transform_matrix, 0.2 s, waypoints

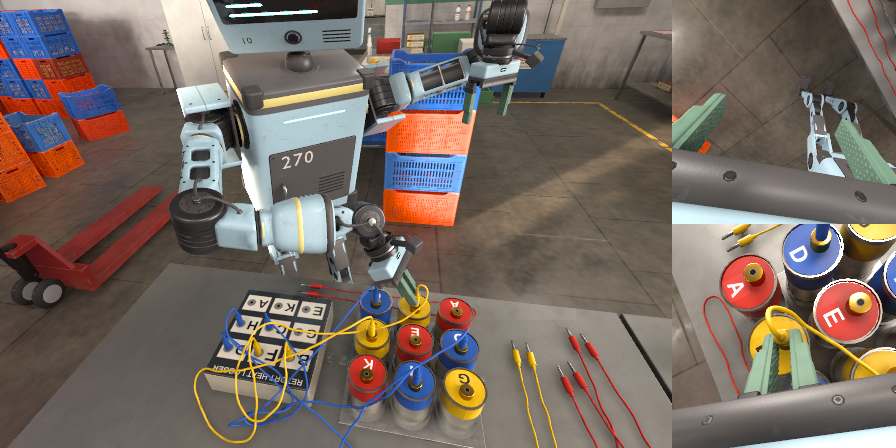R 532 25 159, 45 33 -83, 60 -80 1, 12. L 328 376 438, 0 0 -100, 0 -100 0, 110. Base. Camera 904 -326 710, -74 35 -58, 45 89 -4
right matrix: 0.659 0.600 0.454 0.532 0.500 -0.800 0.331 0.025 0.562 0.009 -0.827 0.159; gripper: 0.012
left matrix: 1.000 0.000 0.004 0.328 0.000 -1.000 -0.004 0.376 0.004 0.004 -1.000 0.438; gripper: 0.110
base: 0.000 0.000 0.000

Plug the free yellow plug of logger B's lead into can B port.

right matrix: 0.665 0.600 0.445 0.532 0.503 -0.800 0.328 0.026 0.553 0.005 -0.833 0.145; gripper: 0.000
left matrix: 1.000 0.001 0.001 0.328 0.001 -1.000 0.000 0.376 0.001 0.000 -1.000 0.438
base: -0.001 0.000 0.000
